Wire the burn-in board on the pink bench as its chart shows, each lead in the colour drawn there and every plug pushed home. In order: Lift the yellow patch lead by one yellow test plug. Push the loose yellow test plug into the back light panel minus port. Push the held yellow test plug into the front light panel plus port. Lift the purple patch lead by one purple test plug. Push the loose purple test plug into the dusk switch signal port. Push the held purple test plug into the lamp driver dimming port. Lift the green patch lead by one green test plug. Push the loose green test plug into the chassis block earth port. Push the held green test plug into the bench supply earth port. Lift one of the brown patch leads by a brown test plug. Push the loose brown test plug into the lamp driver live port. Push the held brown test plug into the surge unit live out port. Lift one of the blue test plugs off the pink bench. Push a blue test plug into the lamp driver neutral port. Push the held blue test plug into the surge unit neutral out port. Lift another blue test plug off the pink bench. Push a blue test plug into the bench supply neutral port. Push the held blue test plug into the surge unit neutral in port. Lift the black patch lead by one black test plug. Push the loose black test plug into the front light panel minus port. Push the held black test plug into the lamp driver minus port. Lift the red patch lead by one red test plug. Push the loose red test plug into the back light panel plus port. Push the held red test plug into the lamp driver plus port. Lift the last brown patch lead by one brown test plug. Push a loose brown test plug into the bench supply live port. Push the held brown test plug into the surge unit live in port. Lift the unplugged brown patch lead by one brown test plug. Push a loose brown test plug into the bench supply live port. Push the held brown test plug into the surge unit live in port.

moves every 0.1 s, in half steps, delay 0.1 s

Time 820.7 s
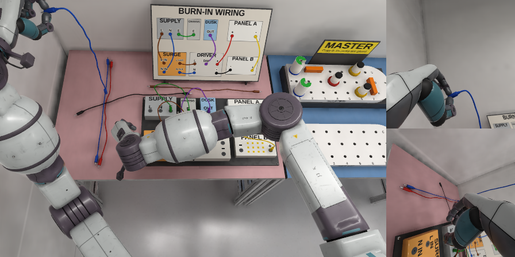C565 R467761360534587537427500568033t521531653i534585655m509585655e578685343 L422642392535565567524563426000t524455633i527430635m509444578e435720281

hold
hold
hold
hold
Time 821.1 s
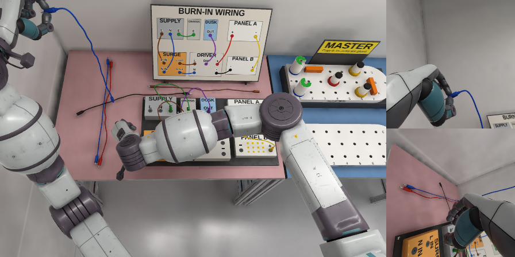C565 R467761360534587537427500568033t521531653i534585655m509585655e578685343 L422642392535565567524563426000t524455633i527430635m509444578e435720281

hold
hold
hold
hold
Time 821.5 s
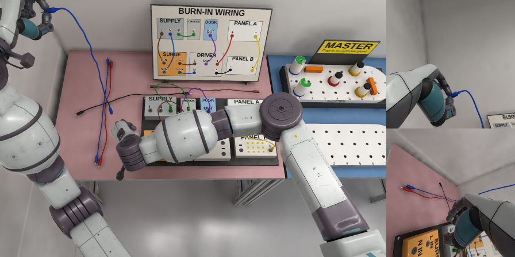C565 R467761360534587537427500568033t521531653i534585655m509585655e578685343 L422642392535565567524563426000t524455633i527430635m509444578e435720281

hold
hold
hold
hold
